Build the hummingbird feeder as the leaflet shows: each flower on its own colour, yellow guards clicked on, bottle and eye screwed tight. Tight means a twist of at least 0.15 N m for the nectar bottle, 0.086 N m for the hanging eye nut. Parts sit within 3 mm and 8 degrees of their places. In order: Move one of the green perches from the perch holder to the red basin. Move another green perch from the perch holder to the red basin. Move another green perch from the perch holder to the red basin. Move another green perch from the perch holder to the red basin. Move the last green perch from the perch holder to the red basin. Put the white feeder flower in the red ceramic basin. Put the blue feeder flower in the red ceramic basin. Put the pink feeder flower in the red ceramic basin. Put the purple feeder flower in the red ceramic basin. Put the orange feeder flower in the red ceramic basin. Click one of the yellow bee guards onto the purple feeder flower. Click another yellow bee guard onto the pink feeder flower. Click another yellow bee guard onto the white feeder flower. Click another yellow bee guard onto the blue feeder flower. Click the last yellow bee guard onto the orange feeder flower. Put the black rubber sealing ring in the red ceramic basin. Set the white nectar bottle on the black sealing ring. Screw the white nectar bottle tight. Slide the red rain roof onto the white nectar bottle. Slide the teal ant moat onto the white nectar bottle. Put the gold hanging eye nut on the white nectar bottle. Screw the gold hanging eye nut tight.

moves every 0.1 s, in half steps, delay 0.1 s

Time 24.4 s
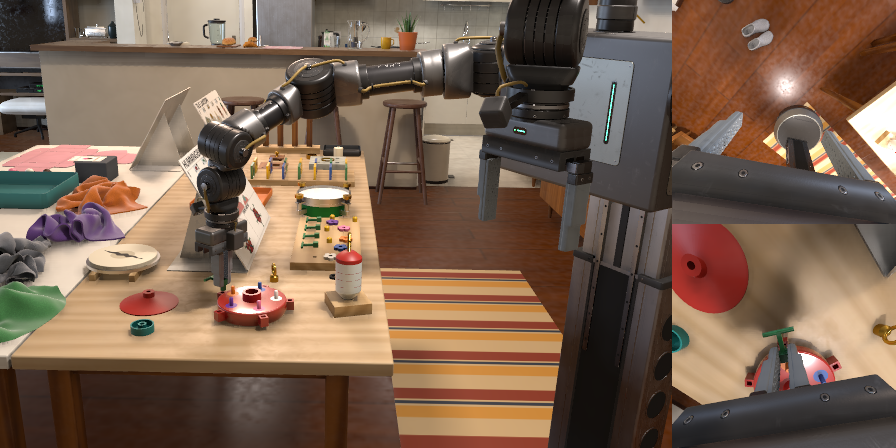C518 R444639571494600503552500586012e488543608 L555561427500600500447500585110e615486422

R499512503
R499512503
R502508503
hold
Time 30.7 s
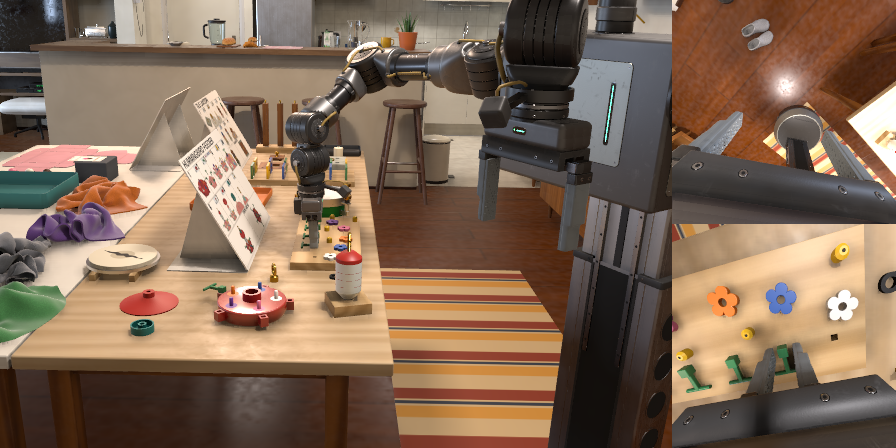C518 R489644646505600500498500400025e523539681 L555561427500600500447500585110e615486422

hold
hold
hold
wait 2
R501490502
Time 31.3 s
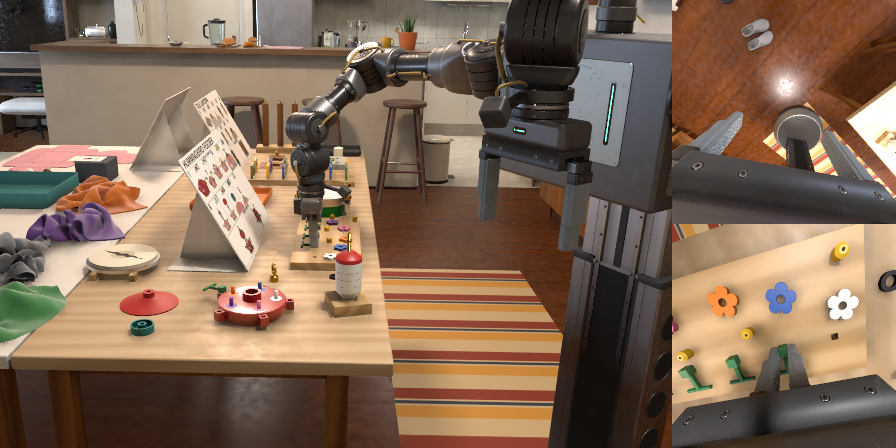C518 R489644646505600500497500400012e523539681 L555561427500600500447500585110e615486422

R498472501
R496454497498498501500
R493446488500496500500
R480450461500492500500e472492479
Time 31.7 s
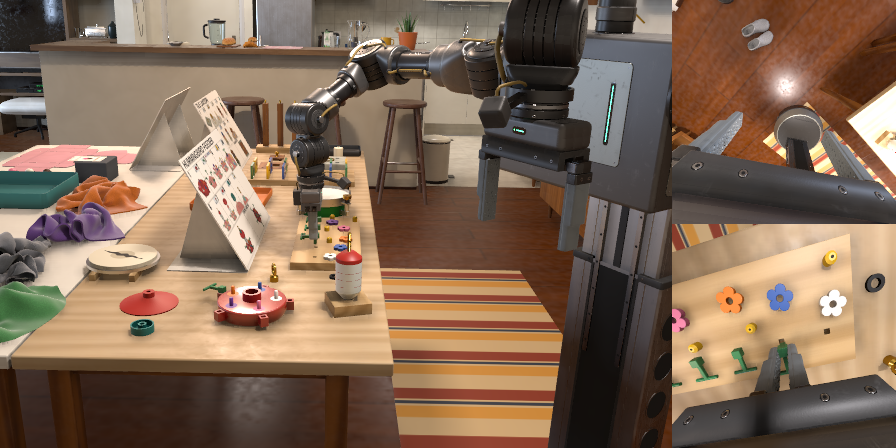C518 R488635645505600500498500400012e525537683 L555561427500600500447500585110e615486422

R464462428500486500500e443500452
R452478403500478500500
R450490390500474500500
R449498384500474500500
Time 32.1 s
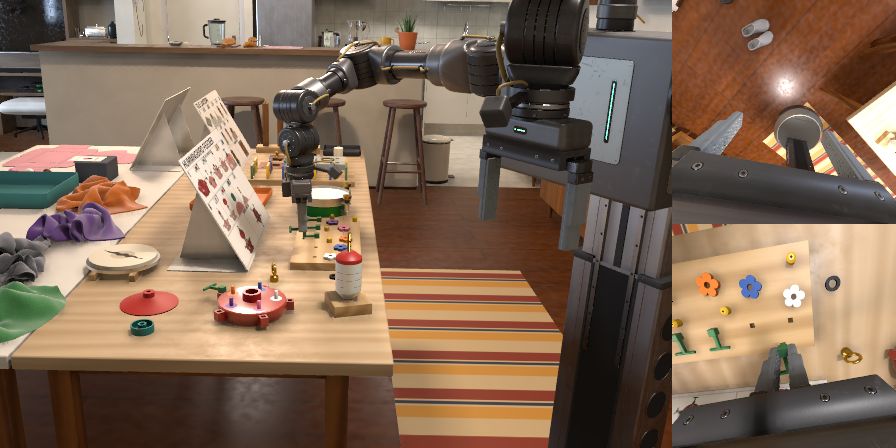C518 R480629627504600501512500401012e513538672 L555561427500600500447500585110e615486422

R448502382499474503500
R447504385499474503500e418500379
R446504383499472503500e422488369
R446500383499472503500e430482363
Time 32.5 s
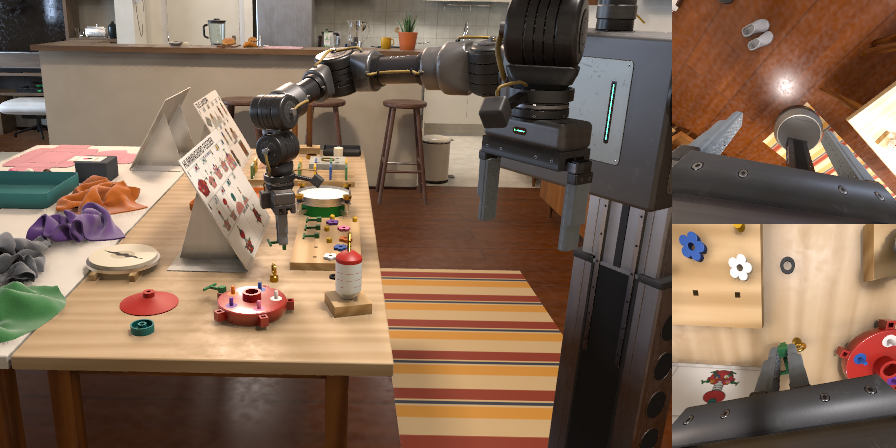C518 R469629603503600501530500405012e499539652 L555561427500600500447500585110e615486422

R449502384499474503500e442488360
R447502385499474503500e454492356
R448504387499474503500e466498354
R447502385497472504500e471502346
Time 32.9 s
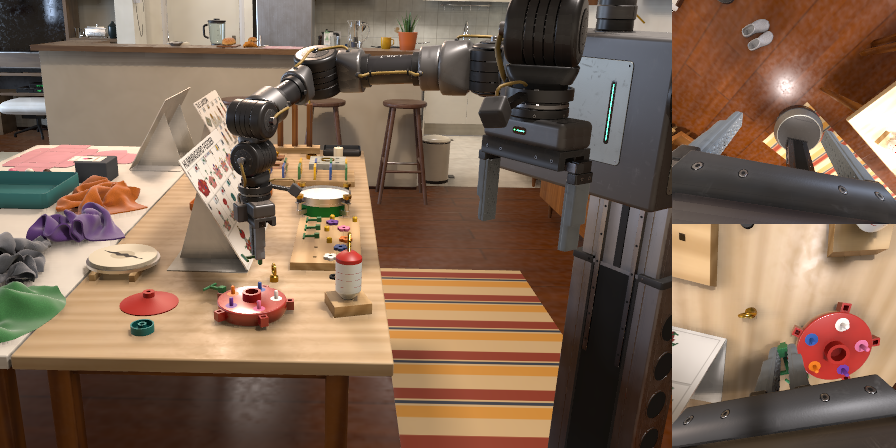C518 R460629582502600501546500411012e491537633 L555561427500600500447500585110e615486422

R449502384497472502500e483500340
R451504388498474501500
R456508396499478503500
R467522420499486503500
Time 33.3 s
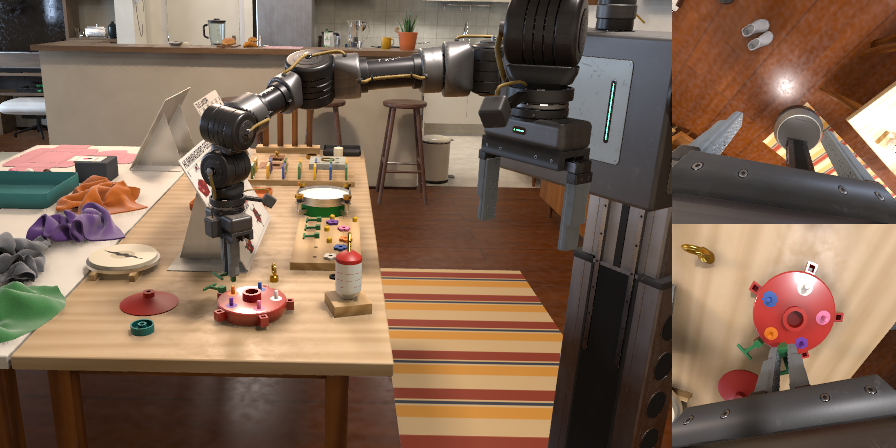C518 R448630556501600500563500422012e488539598 L555561427500600500447500585110e615486422

R477536446499492503500
R489540476
R500534496
R503522505500500500500
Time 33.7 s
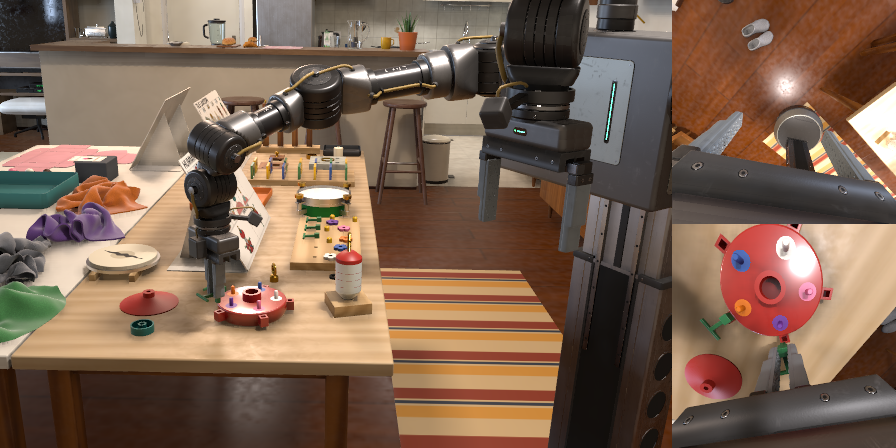C518 R444636547500600500566500425012e492545583 L555561427500600500447500585110e615486422

R506512506
hold
hold
R506502506
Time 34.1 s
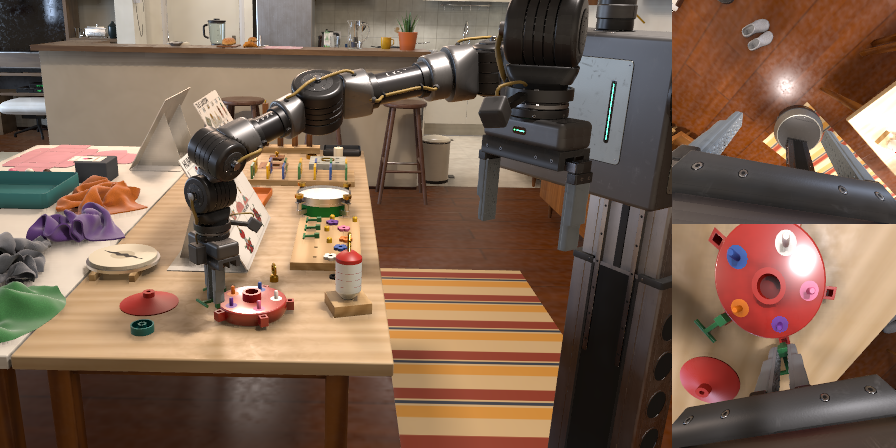C518 R444638547500600501566500425012e493546582 L555561427500600500447500585110e615486422

hold
hold
hold
R506500506
R507498505
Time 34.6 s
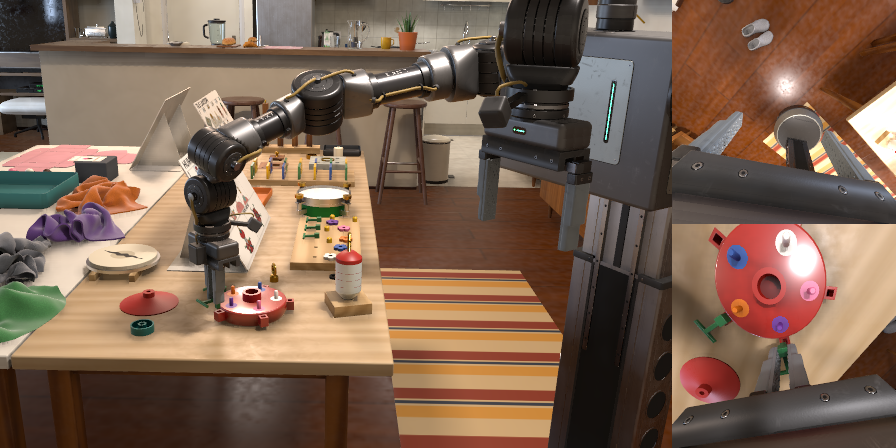C518 R444638548500600501566500425012e493546582 L555561427500600500447500585110e615486422

hold
hold
hold
R509508509503500496500
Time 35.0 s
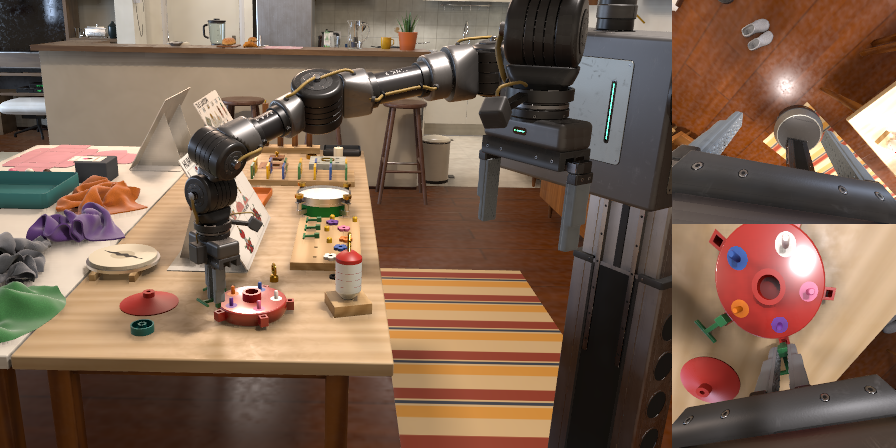C518 R445637548500600501566500425012e492546582 L555561427500600500447500585110e615486422

R512510505503500494500
R510510501
R508508502502500499500
R508510507
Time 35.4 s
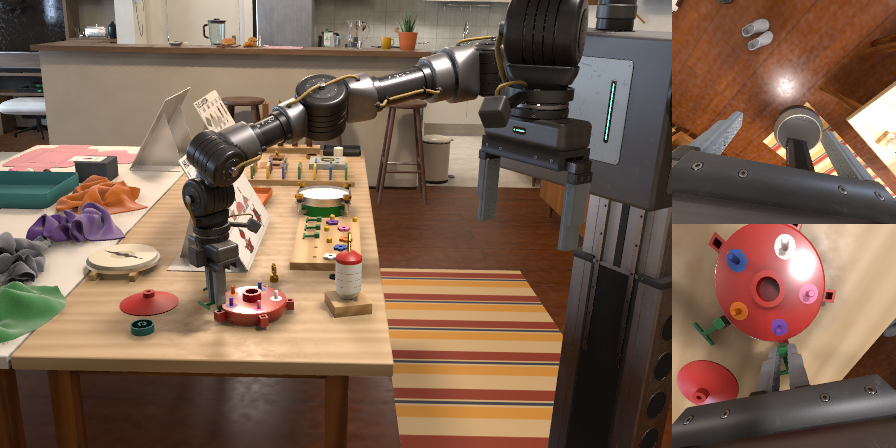C518 R445639547503600502566499425012e495549576 L555561427500600500447500585110e615486422

R508510507
hold
hold
hold
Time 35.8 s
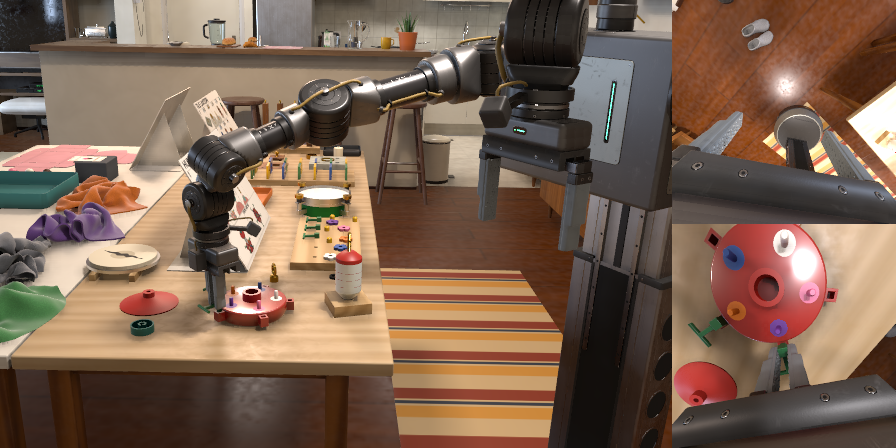C518 R445640547503600502566500425012e496550574 L555561427500600500447500585110e615486422

R510506506
R510512506
R508514507
R508512507500500500515
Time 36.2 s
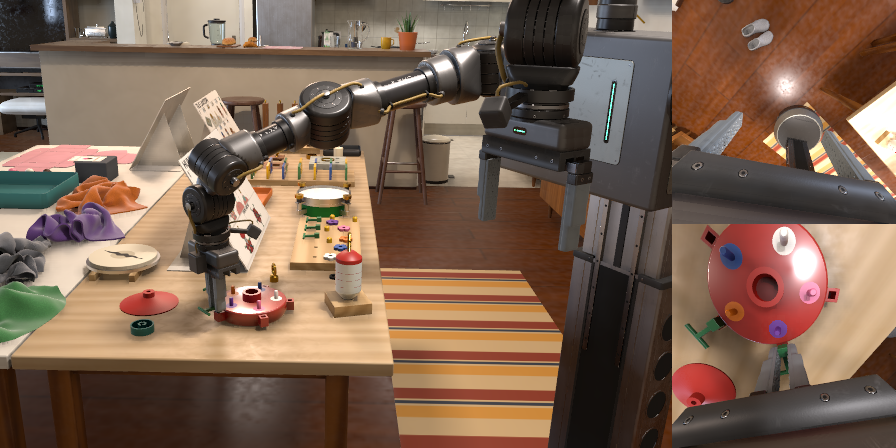C518 R445642547503600502566500425012e497552573 L555561427500600500447500585110e615486422

R508508507500500500508
hold
R508500507
R508496507
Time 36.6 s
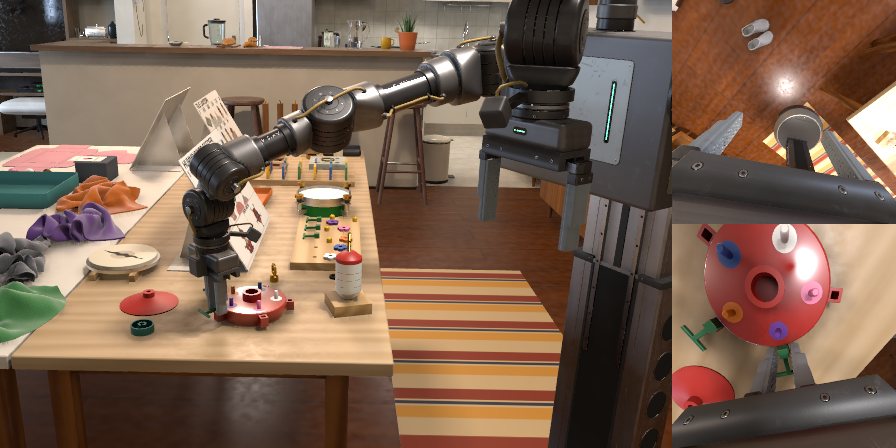C518 R445643547503600503566500425020e497553572 L555561427500600500447500585110e615486422

R508484507
R509470509500500500505e490470503
R510458517e480454530
R512454530500502500500e475448549
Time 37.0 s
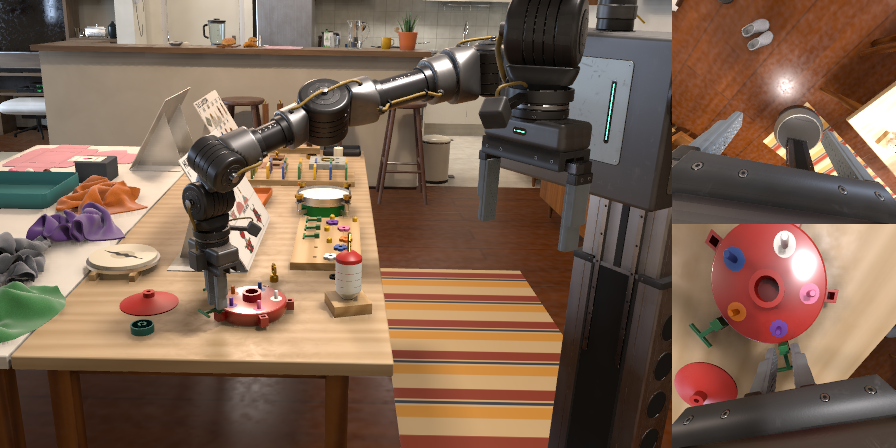C518 R445638548503600503566500424025e494547578 L555561427500600500447500585110e615486422

R521466562500506500500e470456586
R533480592498510501500
R540492615497516499500
R543496625499520498500
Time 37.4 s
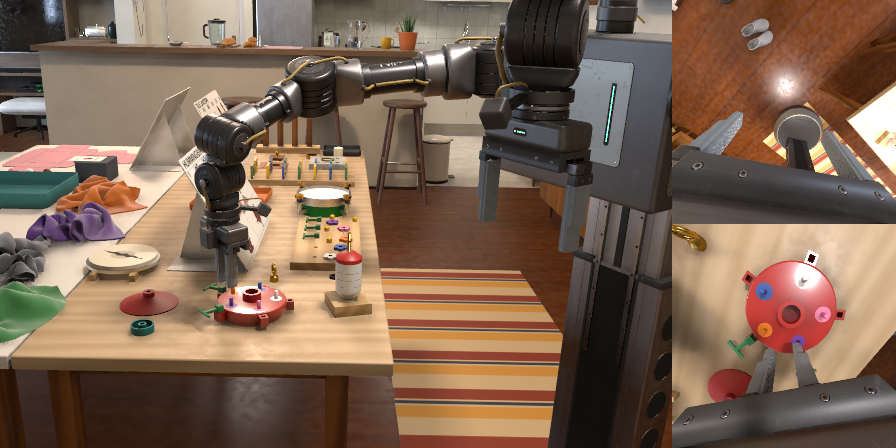C518 R450633561502600502562501421025e489541598 L555561427500600500447500585110e615486422

R545502629501522497500
R543502625499520498500
R543502625499520498500e522490605
R544504627499522498500e529488601
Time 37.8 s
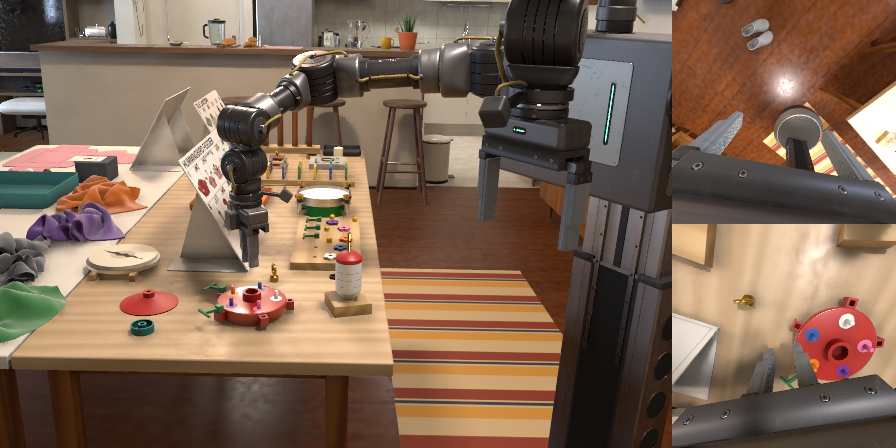C518 R459632589503600502548500412025e492540635 L555561427500600500447500585110e615486422

R544504627499522498500
R543504630500522500500
R542502628500520500500
R542502628501520497500
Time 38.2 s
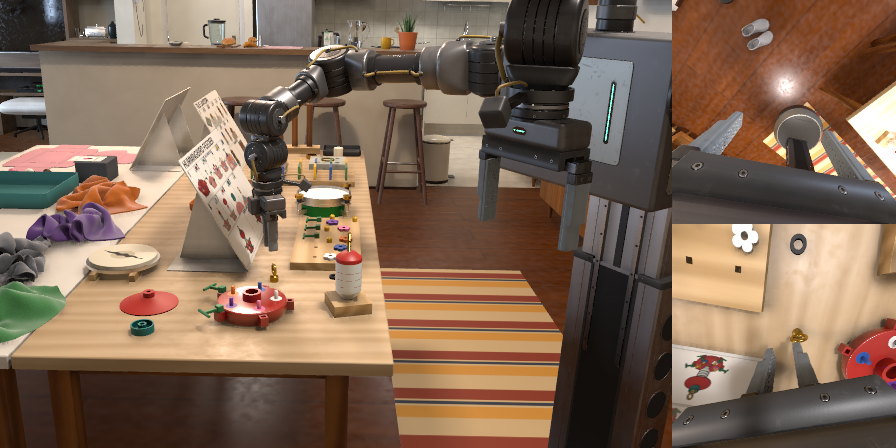C518 R468632615503600501534500406025e502538658 L555561427500600500447500585110e615486422

R541504626501522497500
R542504623499522498500
R542504623500522500500
R542504628500520500500
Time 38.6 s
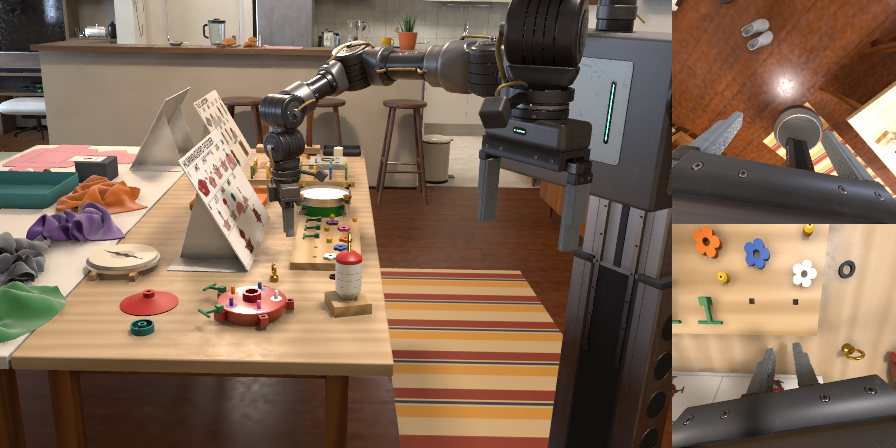C518 R476632640504600501519500402025e516537675 L555561427500600500447500585110e615486422

R542504628500520500500
R543504625499522498500
R541506622499520498500
R537510615501518497500
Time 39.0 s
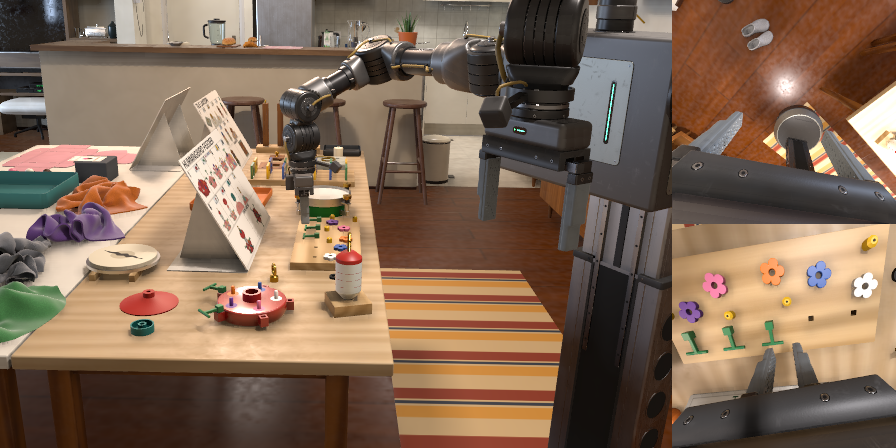C518 R485632665505600500504499400025e531534687 L555561427500600500447500585110e615486422

R531516597502512499500
R525520578500506500500
R514526545
R505530520500502500500
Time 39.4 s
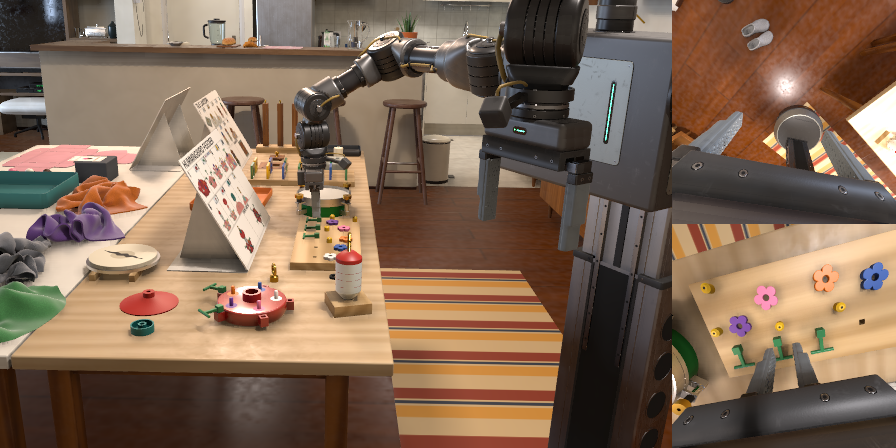C518 R490635680505600500499500400025e536533690 L555561427500600500447500585110e615486422

R500526504
hold
R498508501
hold
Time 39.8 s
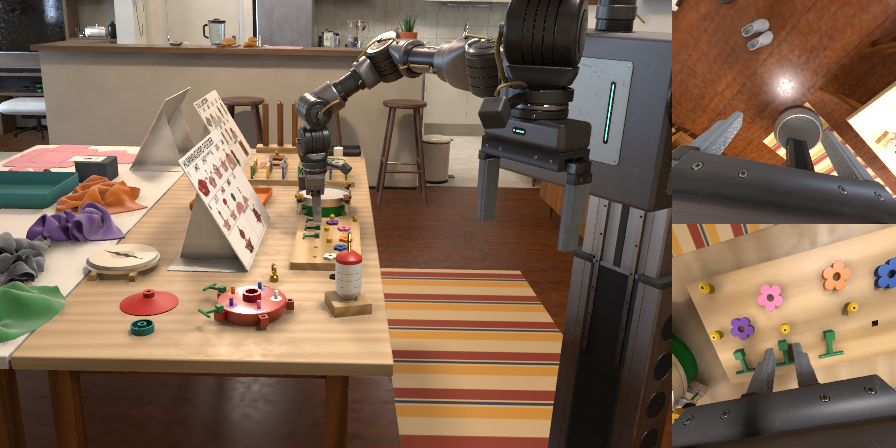C518 R490638681505600500498500400025e535533690 L555561427500600500447500585110e615486422

hold
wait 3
R499506503
R498508501
hold
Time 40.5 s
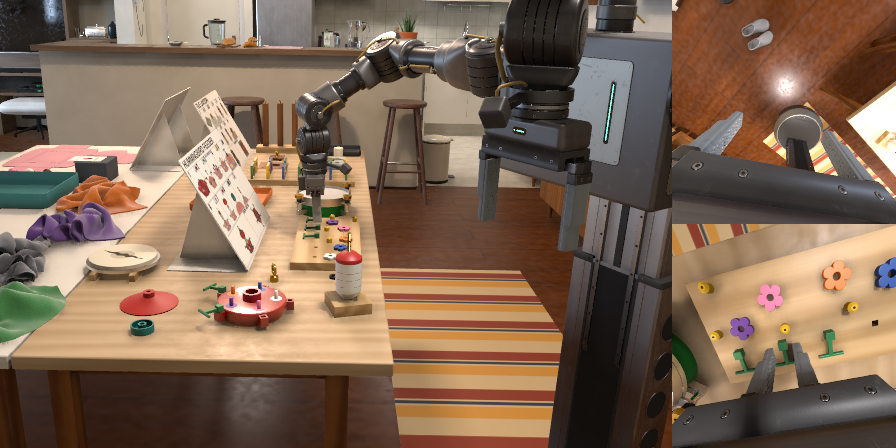C518 R490638681505600500498500400025e535533690 L555561427500600500447500585110e615486422

hold
R499506503
hold
hold
R500514504
